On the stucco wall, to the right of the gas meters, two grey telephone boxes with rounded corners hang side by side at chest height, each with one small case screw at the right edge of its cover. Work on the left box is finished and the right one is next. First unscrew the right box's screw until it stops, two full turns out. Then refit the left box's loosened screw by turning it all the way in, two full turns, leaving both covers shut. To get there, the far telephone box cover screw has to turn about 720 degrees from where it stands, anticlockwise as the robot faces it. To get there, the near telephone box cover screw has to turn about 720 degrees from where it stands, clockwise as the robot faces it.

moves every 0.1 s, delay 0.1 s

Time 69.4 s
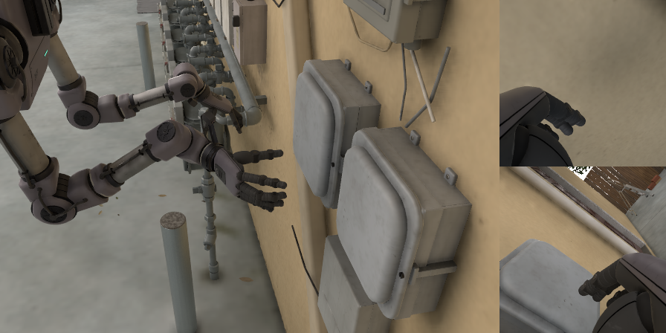C535 R513639445600502499499507400096t515487623i525601626m505607625r484607622l461600604e390665454 L474700589500600500402500481096t515512623i526394624m505394625r484394622l460398603e375664558

hold
hold
hold
hold
hold
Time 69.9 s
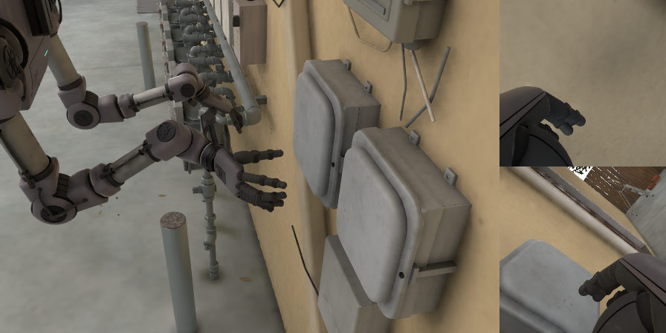C535 R513639445600502499499507400096t515487623i525601626m505607625r484607622l461600604e390665454 L474700589500600500402500481096t515512623i526394624m505394625r484394622l460398603e375664558

hold
hold
hold
hold
hold
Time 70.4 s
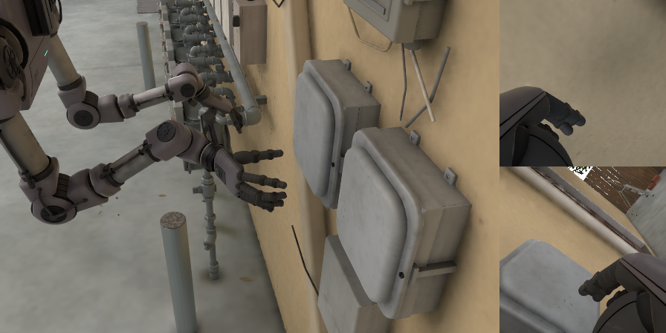C535 R513639445600502499499507400096t515487623i525601626m505607625r484607622l461600604e390665454 L474700589500600500402500481096t515512623i526394624m505394625r484394622l460398603e375664558

hold
hold
hold
hold
hold
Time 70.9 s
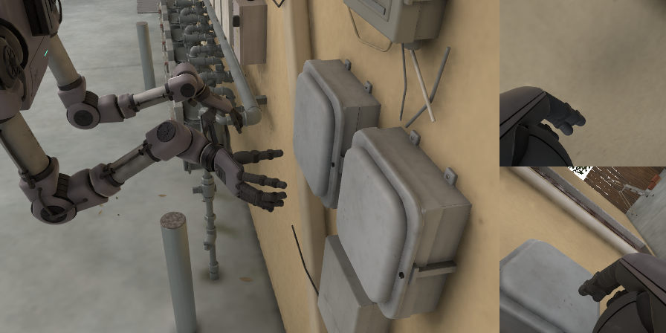C535 R513639445600502499499507400096t515487623i525601626m505607625r484607622l461600604e390665454 L474700589500600500402500481096t515512623i526394624m505394625r484394622l460398603e375664558

done
